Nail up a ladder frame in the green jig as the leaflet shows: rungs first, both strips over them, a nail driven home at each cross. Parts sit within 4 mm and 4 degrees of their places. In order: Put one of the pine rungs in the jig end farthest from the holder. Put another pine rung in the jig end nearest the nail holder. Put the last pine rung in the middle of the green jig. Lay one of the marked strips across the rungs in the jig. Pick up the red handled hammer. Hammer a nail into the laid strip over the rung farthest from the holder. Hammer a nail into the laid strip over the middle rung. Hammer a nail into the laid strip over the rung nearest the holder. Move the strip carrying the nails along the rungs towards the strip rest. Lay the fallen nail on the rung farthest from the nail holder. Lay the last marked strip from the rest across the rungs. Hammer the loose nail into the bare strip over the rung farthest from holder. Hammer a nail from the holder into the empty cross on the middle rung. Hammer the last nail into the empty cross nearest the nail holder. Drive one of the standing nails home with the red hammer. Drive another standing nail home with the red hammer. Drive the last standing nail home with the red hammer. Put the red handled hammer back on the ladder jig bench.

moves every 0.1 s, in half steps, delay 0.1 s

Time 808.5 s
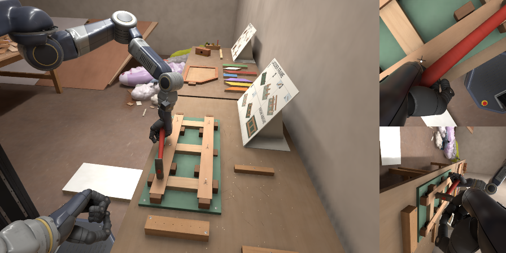C533 R463610320574562526467500594000t517540606i520551607m506544568r490542561l478540555e384532246 L465621421422562491438423512000t535435602i520457565m506459565r490463560l478466557e435538479

L474644527548490493500e543526466
L507456490483504503500e485496513
L525344474446512507500l500493490e454478536
L499500501500500497500l500493490e501496499
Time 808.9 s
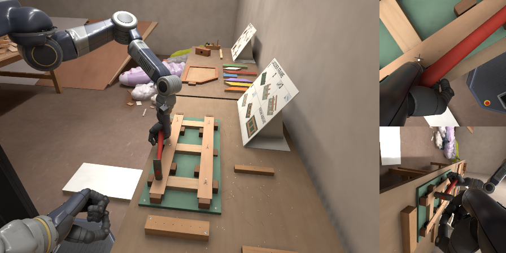C533 R463610320574562526467500594000t517540606i520551607m506544568r490542561l478540555e384532246 L465625421423563493437423508000t535435602i521457565m506460564r490463560l478466557e436538478

L470658532554488490500e550524459
L490528504507500498500e508508494
L528338468444512507500i499499497e453480538
L508436491480504500500e482486513
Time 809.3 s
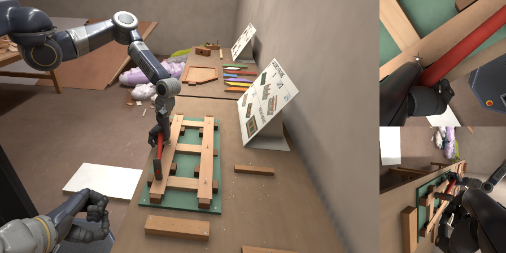C533 R463610320574562526467500594000t517540606i520551607m506544568r490542561l478540555e384532246 L464629422423564495436423505000t535435602i521458564m506460564r490463560l478466557e437539477

L472644529548490490500e547520459
L481592517528494497500r500493493
L522372474453510505500e460484533
L518374481458510504500l500493490e463480531
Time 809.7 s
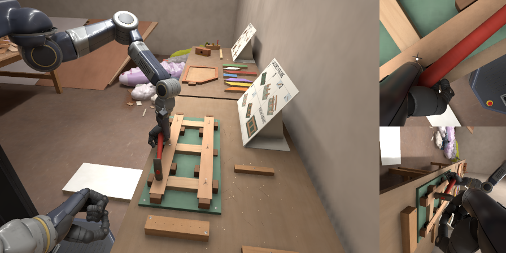C533 R463610320574562526467500594000t517540606i520551607m506544568r490542561l478540555e384532246 L463632422424565496435424503000t535435602i520458563m506460564r490464560l478466557e438539476

L483574515525496491500e524510481
L470648529549490492500i501498498e546526464
L505464491484504502500m499498499e489496509
L526338473444512507500r499493493l500493490e453480538
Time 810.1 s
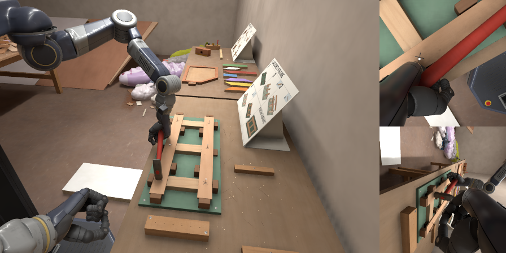C533 R462610320574562526467500594000t517540606i520551607m506544568r490542561l478540555e384532246 L463633423424565498435424501000t535435602i520459563m506460564r491463560l478466557e439539475

L501482499496500499500e497498503
L470660532555488492500m500499498e554524455
L486556509516498498500i500499497e517506485
L526344470445512506500e451482539
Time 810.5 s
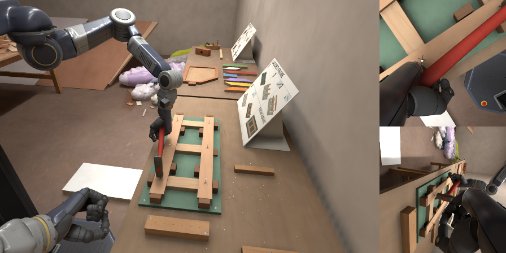C533 R462610320574562526467501594000t517540606i520551607m506544568r490542561l478540555e384532246 L463633423424565497435424501000t535435602i521458564m505459564r490463560l478466557e439538475

L514402486470506502500e471488525
L477618525539492491500m501500498e539516468
L475626523539492493500
L514416483469508504500
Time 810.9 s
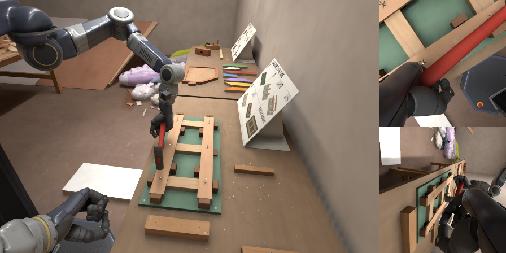C533 R462609320574562526467500594000t517540606i520551607m506544568r490542561l478540555e384532246 L464629423424565495435424504000t535435602i521458564m505459564r490463560l478466557e438537476

L523352475451510505500m500499498e454478536
L492526506510498496500r499493492e511494488
L468660530552488492500e554524455
L494514500501500501500e506508497
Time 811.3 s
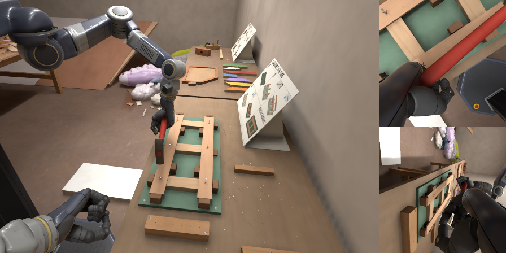C533 R462610320574562526467500594000t517540606i520551607m506544568r490542561l478540555e384532246 L465623421424564492435424510000t535435602i521458563m506460564r490463560l478466557e436536477

L528334468442512508500e449480542
L508440491482504499500e482486513
L471648530551490490500l499493491e549524461
L479594516530494498500e531518477
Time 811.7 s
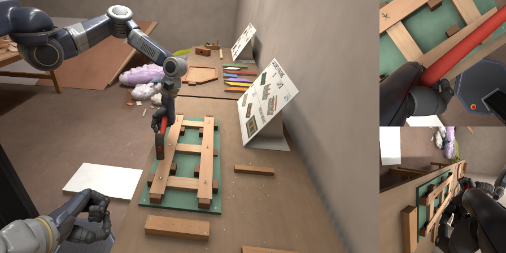C533 R463610320574562526467500594000t517540606i520551607m506544568r490542561l478540555e384532246 L466618420423563489436425516000t535435602i521458563m506460564r490463560l478466557e435535478

L521374473453510505500e463486531
L519374480458510504500e458478532
L485574516524496492500i499500496r499493492e525510480
L471648528548490493500l500493490e549524461
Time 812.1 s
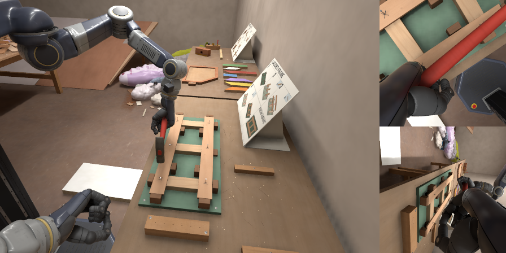C533 R463610320574562526467500594000t517540606i520551607m506544568r490542561l478540555e384532246 L467616420422562487437425519000t535435602i521458563m506460564r490463560l478466558e434534479

L504466490486504500500e488498510
L526338473445512506500m499498499e449480542
L501480499494502497500e494492503
L468660530554488490500e556524453
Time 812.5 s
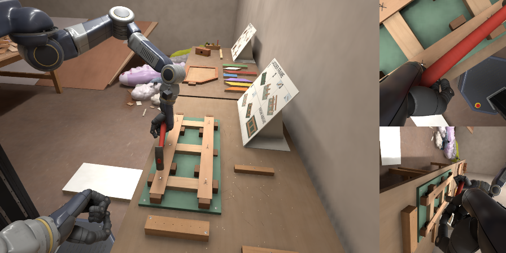C533 R463610320574562526467500594000t517540606i520551607m506544568r490542561l478540555e384532246 L467617420422561487437424519000t535435602i520458564m505460564r490463560l478466557e434535479

L486556509517496500500i501498498e518512487
L528340468444512507500e450480541
L528314468438514507500e454482536
L507406484466510501500m501500498e479496516
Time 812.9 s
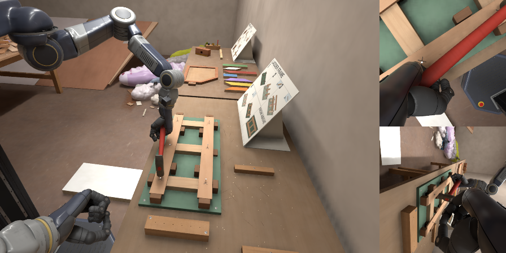C533 R463610320574562526467500594000t517540606i520551607m506544568r490542561l478540555e384532246 L466619420422561488438423517000t535435602i521458564m505459565r490463560l478466557e435535478

L497478497
hold
Lm500500497
hold
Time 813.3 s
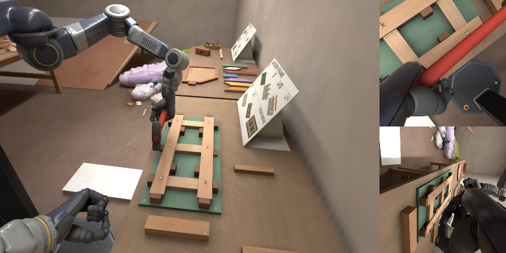C533 R463610320574562526467500594000t517540606i520551607m506544568r490542561l478540555e384532246 L467607418420558483440426529000t535435602i521458564m505459565r490463560l478466557e432534480

hold
L479622522541488492500e528512480
L464732540577480485500i500499496e569528442
L482590516528494494500i500498497e525512480
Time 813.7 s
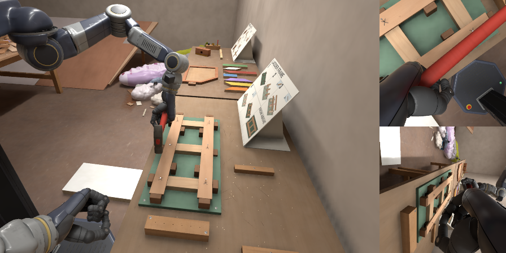C533 R462610320574562526467500594000t517540606i520551607m506544568r490542561l478540555e384532246 L466618420422562488437424517000t535435602i521458563m505460564r490463560l478466557e435534478

L523356473449510504500e454484539
L515388484463508501500e464482529
L481598520532494489500e532510472
L472640526545490493500
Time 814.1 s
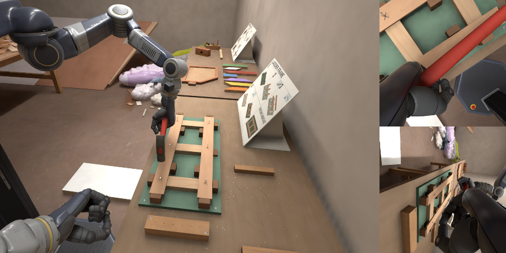C533 R463610320574562526467500594000t517540606i520551607m506544568r490542561l478540555e384532246 L467616419423562487437425518000t535435602i521458563m505460563r490463560l478466557e434534478

L510442487477506503500m500499499
L523344475446512507500e450478541
L497502503501500496500e503494497
L467670532558488492500m500498499e561526448
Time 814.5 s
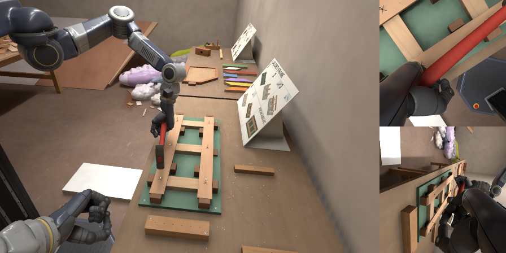C533 R463610320574562526467500594000t517540606i520551607m506544568r490542561l478540555e384532246 L467616419422561487437425519000t535435602i521458564m505460564r490463560l478466557e434534478

L482584513527496498500e531514474
L515412484470506502500e467486529
L523334473446512507500e449478542
L512390481462510502500e468512530
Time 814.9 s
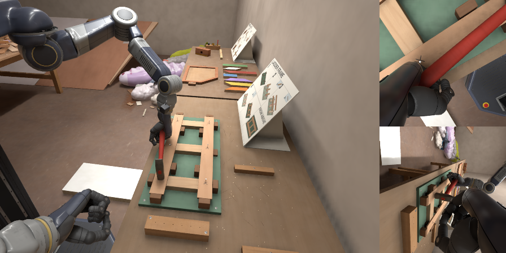C533 R463610320574562526467500594000t517540606i520551607m506544568r490542561l478540555e384532246 L465627421423564492436424509000t535435602i521457564m505459565r490463560l478466557e437535476

L490542510513498495500i501500497e507532501
L474662530554486493500m501500498e546534466
L478636523545490493500e546522461
L508448488480504500500i500499497e483494515
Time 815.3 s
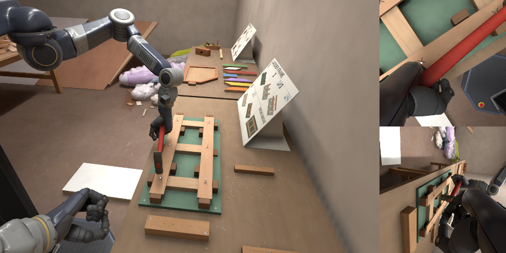C533 R462610320574562526467500594000t517540606i520551607m506544568r490542561l478540555e384532246 L464630422424564495435424504000t535435602i521458564m506459565r490463560l478466557e438539476

L523322470441512507500m500500498e446478545
L501460496489504500500r500493492e490492507
L470660532552488492500m499499498e551526458
L485576513524494498500i499498497e524510481
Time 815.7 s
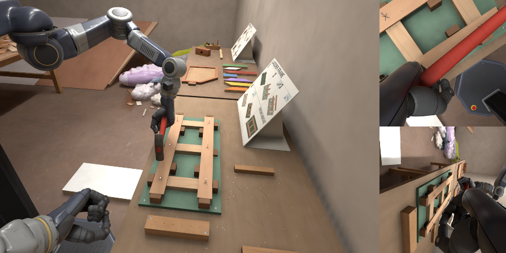C533 R462610320574562526467500594000t517540606i520551607m506544568r490542561l478540555e384532246 L466620420423563489436425515000t535435602i521458563m506460563r490463560l478466557e435537479

L525356471451512505500e456478535
L517388483465510502500i500499497e467482526
L481596520532494492500r499493492e531512474
L472638526544490495500e543524466
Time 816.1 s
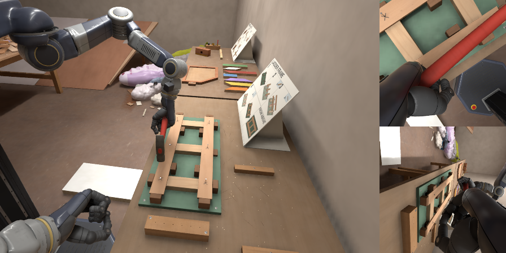C533 R463610320574562526467500594000t517540606i520551607m506544568r490542561l478540555e384532246 L467617419423562488437425518000t535435602i520458563m505460564r491463560l478466557e434536479

L510442487477504503500e481496517
L525346474448510505500i500498498m500499499e454476536
L496504502501500496500l499493490e504498496
L468660530555488492500e554526455
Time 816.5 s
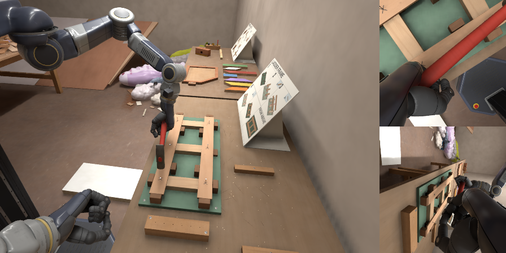C533 R463610320574562526467500594000t517540606i520551607m506544568r490542561l478540555e384532246 L467616419422561486437425519000t535435602i521458564m505460564r490463560l478466557e434536479

L490534504510498498500e511506491
L526338470444512507500e451480539
L510422490476506502500l500493490e478488517
L474638527545492490500e547518459
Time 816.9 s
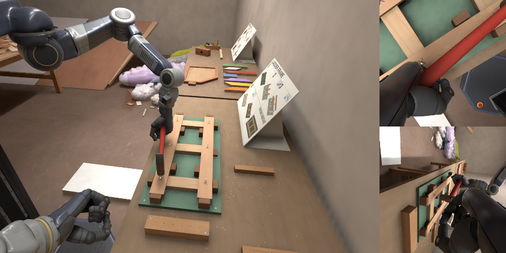C533 R463610320574562526467500594000t517540606i520551607m506544568r490542561l478540555e384532246 L466618419422561487438424517000t535435602i521457564m505460564r490463560l478466557e435536479

L478612520535494495500i500499497r499493493
L518394478463508504500
L521360478455510504500e458482535
L488550510515498493500m500499498e517502485
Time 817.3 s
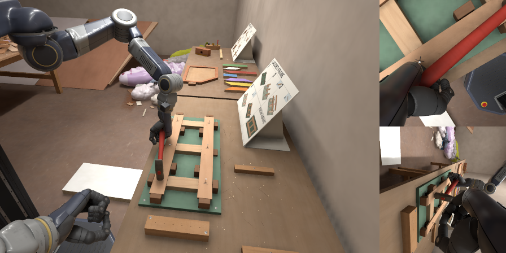C533 R463610320574562526467500594000t517540606i520551607m506544568r490542561l478540555e384532246 L466623421422562490437423512000t535435602i521457564m505460564r490463560l478466557e436537478

L470654529549488492500e551524458
L498490496493502502500e497502503
L528336471444512507500e450480541
L504462496490502499500r499493492e492494506
